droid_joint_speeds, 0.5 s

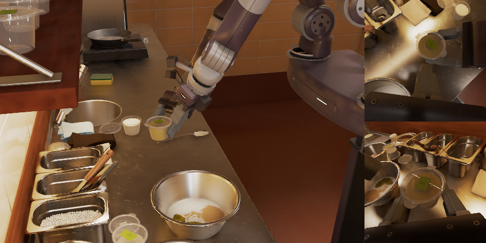R joints 4 22 80 54 117 49 25, 551 -71 141, 63 64 -45, 71 -70 -1, 58. L joints -16 39 3 110 88 17 63, 516 -9 206, 35 -40 -85, -76 -65 -1, 0. Torso joints 872. Camera 697 916 676, -18 -87 -46, -98 21 0

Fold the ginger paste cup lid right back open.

[0.00, 0.00, 0.00, 0.00, 0.00, 0.00, 0.00, 0.46, -0.06, 0.11, 0.24, -0.23, 0.49, -0.02, -0.45, 1.00, 0.000]
